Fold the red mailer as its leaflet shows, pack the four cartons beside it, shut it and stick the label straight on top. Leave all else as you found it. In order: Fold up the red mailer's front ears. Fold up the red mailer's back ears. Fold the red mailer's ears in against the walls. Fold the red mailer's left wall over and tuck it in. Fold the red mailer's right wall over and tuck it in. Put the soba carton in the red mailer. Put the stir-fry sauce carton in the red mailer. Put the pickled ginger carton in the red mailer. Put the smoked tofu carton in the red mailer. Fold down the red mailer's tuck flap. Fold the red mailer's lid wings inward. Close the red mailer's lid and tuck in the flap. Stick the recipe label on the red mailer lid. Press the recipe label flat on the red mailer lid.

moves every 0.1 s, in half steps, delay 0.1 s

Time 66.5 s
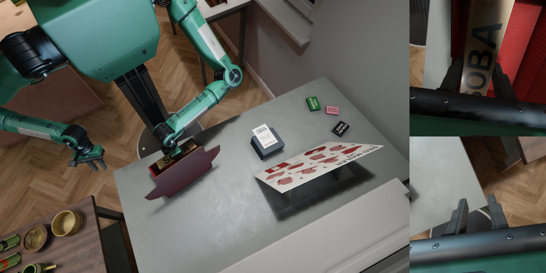C563 R357730329507594466402500481031e266656368 L441738345500600501558501419044e502687414

L491502495498498500500
hold
L504498504498500500500
L502504504
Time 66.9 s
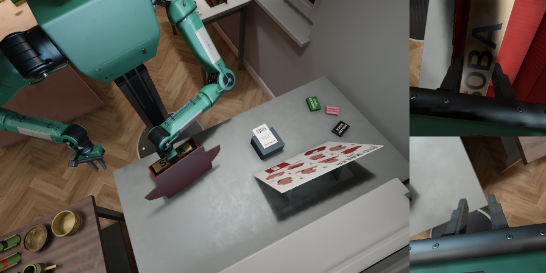C563 R357730329507594466402500481031e266657368 L440739344500600500559500419044e500689414

L505536510e477528531
L510572515e454550557
L507586513498500500500e444552558
L505580506e454534537
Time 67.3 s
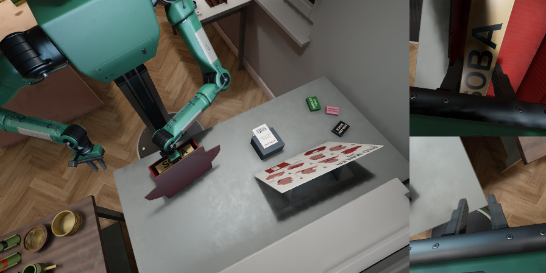C563 R357730329507594466402500481031e266656368 L441752346500600500559500419044e492697424

L502562502
L502544502
L502522502
L500504504
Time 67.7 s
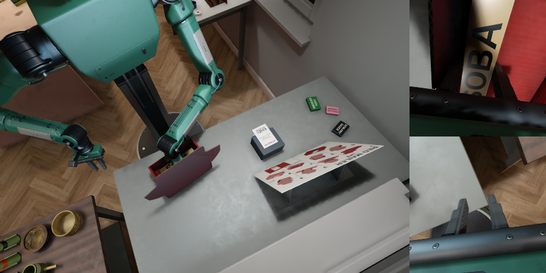C563 R357730329507594466402500481031e266656368 L442762346500600499559500419044e489699426

hold
hold
L500498502
hold
hold
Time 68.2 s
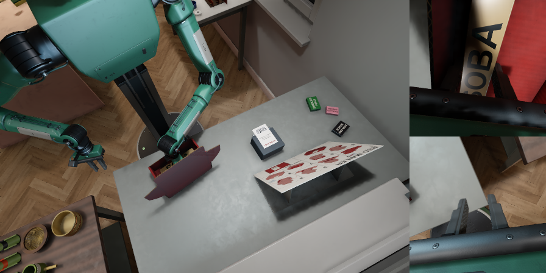C563 R357730329507594466402500481031e266656368 L442762346500600499559500419044e489699426

hold
hold
L502498504500500500508
hold
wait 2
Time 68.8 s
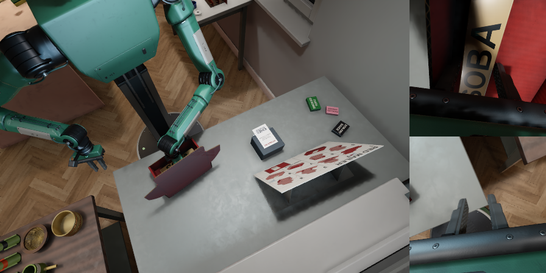C563 R357730329507594466402500481031e266656368 L442762346500600499559500419052e489699426

L500484502
L500456502
L498428502e513492487
L498406502502500498500e516488480
